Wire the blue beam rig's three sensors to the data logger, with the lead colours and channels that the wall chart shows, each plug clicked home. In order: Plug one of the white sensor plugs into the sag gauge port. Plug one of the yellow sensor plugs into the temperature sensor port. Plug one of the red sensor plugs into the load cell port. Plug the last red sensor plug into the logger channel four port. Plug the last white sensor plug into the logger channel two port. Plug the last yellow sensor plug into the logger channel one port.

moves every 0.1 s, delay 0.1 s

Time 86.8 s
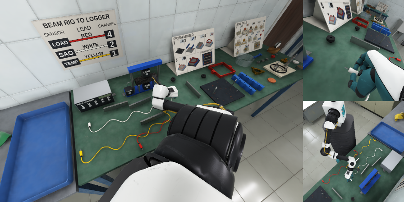C552 R527667395496594535589488543000t518537604i519559606m506543567r490540560l479539554e561611310 E445551

R468493498516498493500t501510495i502489494l500501498
R464498498516498492500t502512493i502487492m500501498
R462500497517497492500t502514492i502486491r499501499l500501499
R464501497515496492500t502516490i503484489m500501499
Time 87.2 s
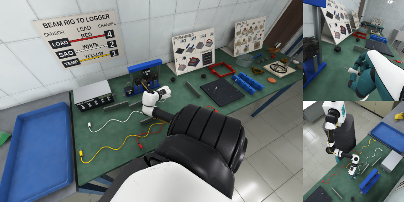C552 R515663396505583555586469540000t518537604i519559606m506544564r491541557l479540552e546625301 E445551

R470501498513497494500t502517490r499502499l500501499
R480501499509497496500t502520489i504480488
R492500499
Rt502516492i503483491m500501499r500501499
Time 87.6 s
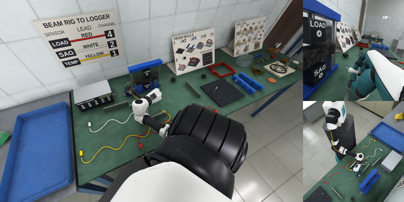C552 R503664396510571570580453536000t518537604i519559606m506545563r490542556l478542551e532631296 E445551

Rt502512494i503487493m500501498r500501498l500501499
Rt501508496i502491495m500501498
Rt501505498i502494497r500501499
Rt500504498m500500501
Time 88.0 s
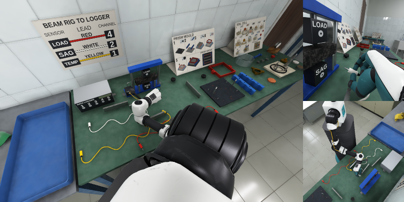C552 R503664396509571570580453537000t518537605i518558607m506546561r490543554l478543550e532631295 E445551

Rt501505498i501494496r500500501
Rt501505498l501499501
R498499500499501500500i500495497
R495499503496504498500
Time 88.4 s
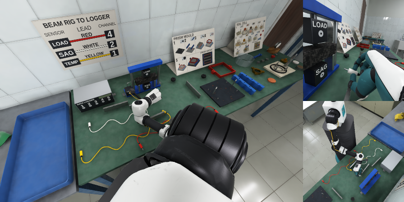C552 R503664396509571570580453537001t517536606i519558607m506546562r490543555l478543550e532631295 E445551

R492499506493507497500
R490500509491510496500
R489501511489511495500
R488500512488511495500
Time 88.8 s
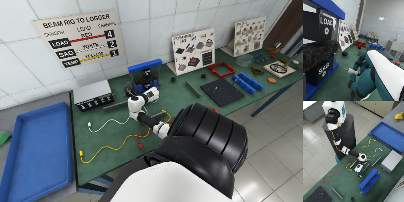C552 R500664398518576562582453533001t517536606i519558607m506546562r490543555l478542551e522631300 E445551

R488501511488511496500
R491505508491508497500
R494510505494506498500t502506497i501494496
R497512502497503499500i501494497
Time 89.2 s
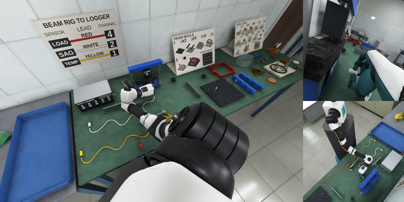C552 R497667402532584545584453528001t517536606i519558607m506546562r490543555l478542551e506625309 E445551

R499510499t501506497
hold
R500499499500500501500
R500498499t501507497i501493496
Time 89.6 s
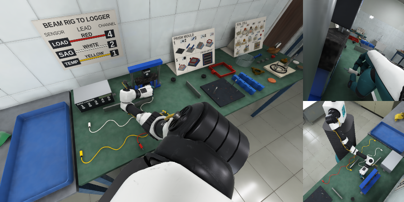C552 R496671403534584542584453527001t518536606i519558607m506546562r490543555l478542551e501623311 E445551

hold
hold
hold
R501497498
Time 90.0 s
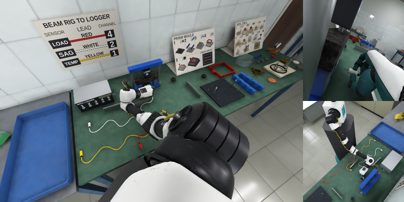C552 R496671403533585542584454527001t518536606i519558607m506546562r490543555l478542551e501623311 E445551

hold
R501498499
hold
hold
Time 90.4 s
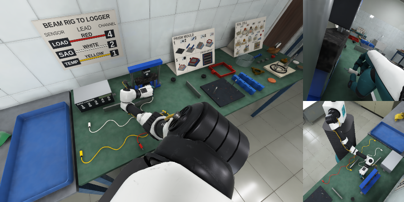C552 R496671403533585542584454527001t518536606i519558607m506546562r490543555l478542551e502624311 E445551

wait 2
R499498501499500499500
R498498503
R497497505498500499500
R497497505498501499500
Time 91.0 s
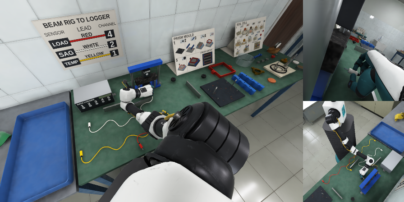C552 R496671404534585541584453528001t518536606i519558607m506546562r490543555l478542551e500623312 E445551

R497498504498501499500
R497498504
R497498504499500500500
R498498504499500500500
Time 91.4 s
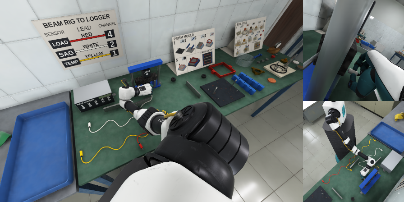C552 R494671406535586538583453529001t518536606i519558607m506546562r490543555l478542551e496619315 E445551

R497498505
R497498505
hold
R499497500500500500500i501492496
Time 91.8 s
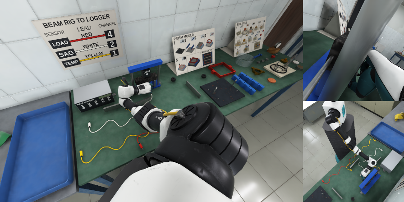C552 R493671409536586537583453529001t517536605i519558607m506546562r490543555l478542551e492616318 E445551

Rt503509497i502491495
Rt502511496i502489494
Rt503515493i503486491m500499501
R499498501t504521486i504480485r500500501
